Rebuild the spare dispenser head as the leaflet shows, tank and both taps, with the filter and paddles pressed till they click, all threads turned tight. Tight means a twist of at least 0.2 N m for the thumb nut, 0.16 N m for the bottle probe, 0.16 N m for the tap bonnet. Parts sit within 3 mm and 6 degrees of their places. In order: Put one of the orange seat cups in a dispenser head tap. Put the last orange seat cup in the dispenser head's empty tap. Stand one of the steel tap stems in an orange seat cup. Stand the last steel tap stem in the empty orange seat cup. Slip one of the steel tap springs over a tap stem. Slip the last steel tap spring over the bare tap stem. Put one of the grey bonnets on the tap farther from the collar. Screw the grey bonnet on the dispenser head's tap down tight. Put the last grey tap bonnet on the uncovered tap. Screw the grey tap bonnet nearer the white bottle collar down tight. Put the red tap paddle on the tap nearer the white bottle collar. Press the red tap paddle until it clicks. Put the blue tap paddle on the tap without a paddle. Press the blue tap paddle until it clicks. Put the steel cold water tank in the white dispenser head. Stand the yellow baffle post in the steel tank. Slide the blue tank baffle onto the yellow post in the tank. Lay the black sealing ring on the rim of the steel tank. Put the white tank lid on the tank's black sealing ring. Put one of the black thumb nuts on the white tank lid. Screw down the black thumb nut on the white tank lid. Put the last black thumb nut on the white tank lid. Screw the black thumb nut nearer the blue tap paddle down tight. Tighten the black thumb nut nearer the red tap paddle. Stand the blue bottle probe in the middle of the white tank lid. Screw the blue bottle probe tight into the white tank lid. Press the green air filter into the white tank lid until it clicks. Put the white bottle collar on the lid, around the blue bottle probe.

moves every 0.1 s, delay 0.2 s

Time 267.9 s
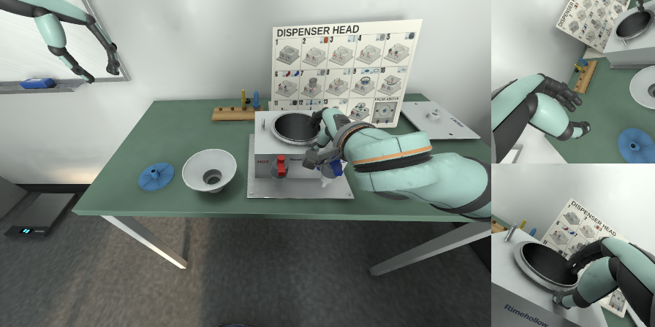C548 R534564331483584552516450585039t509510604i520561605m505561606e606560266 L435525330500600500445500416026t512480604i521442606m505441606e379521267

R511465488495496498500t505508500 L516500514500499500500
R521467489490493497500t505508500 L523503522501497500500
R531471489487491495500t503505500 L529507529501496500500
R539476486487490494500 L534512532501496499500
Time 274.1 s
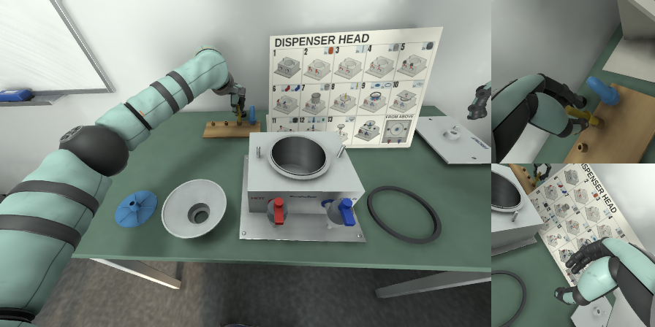C548 R589541306500600499472500596032t512517604i520561605m505561606e628531228 L487579384501600504465504406011t513474604i520450605m505451605e431548304

Lt500496500i500505500m500506500
Lt500501500i500505500
Lt500497499i499501499m500501499
Lt501492497i499501498m500501497
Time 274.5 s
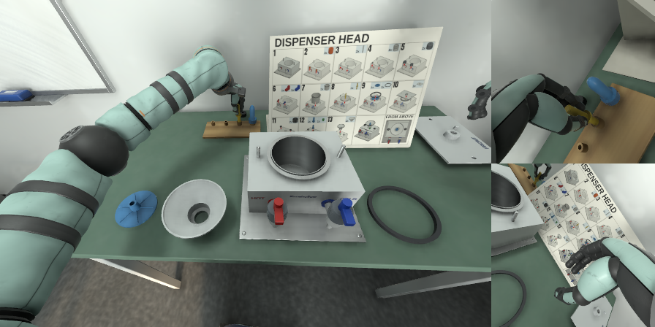C548 R589541306500600499472500596032t512517604i520561605m505561606e628531228 L487579384501600504465504406004t512472605i521454606m505456606e431547304

Lt501487496i499501498m500502497
Lt501489497i499503499m500503498
Lt501492498i499505499
Li499506498
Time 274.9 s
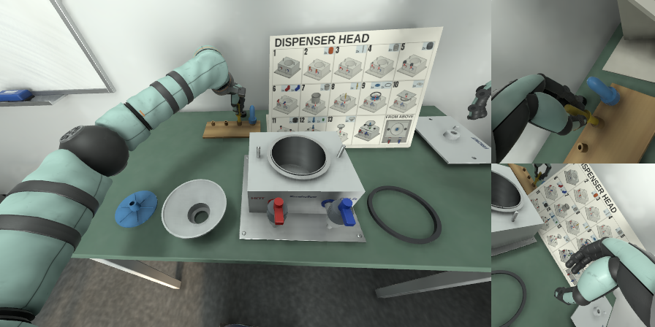C548 R589541306499600499472500596032t512517604i520561605m505561606e628531228 L487579384501600504465504406003t513469604i520452605m505455605e431547304

hold
hold
L499488499
L500477498
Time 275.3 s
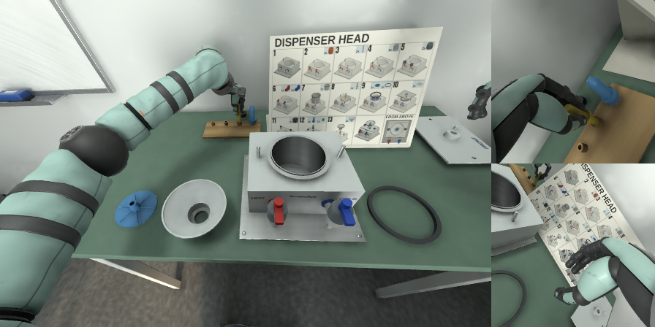C548 R589541306500600499472500596032t512517604i520561605m505561606e628531228 L487579384501600504465504406003t513470604i520453605m506455605e431548304

L502469492500505500500
L506466485500510500500
L511468477500514500500
L515471470500517500500
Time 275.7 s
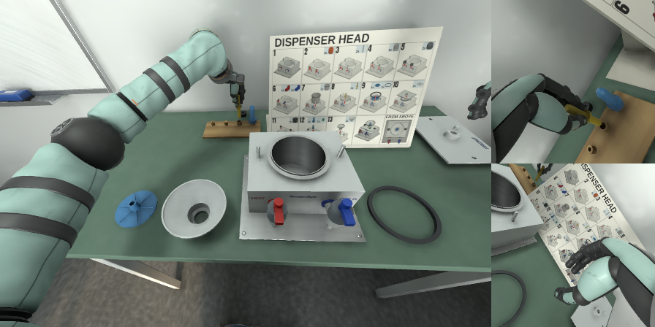C548 R589541306499600499472500596032t512517604i520561605m505561606e628531228 L489568381501600504458504409003t513470604i520453605m506455605e431542304

L518474463500517500500
L521477458499517500500e495492499
L523480456499517499500e497492499
L524483455499516500500
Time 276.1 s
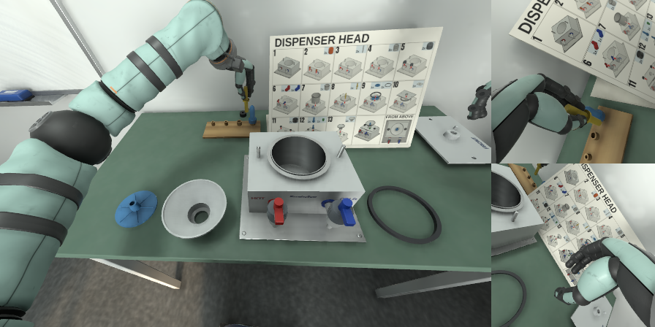C548 R589541306499600499472500596032t512517604i520561605m505561606e628531228 L497556366502600504437505423003t513470604i520453605m506455605e427539303

L524485455499516500500
L524488454499516500500
L524490454499516499500
L524492454499517499500
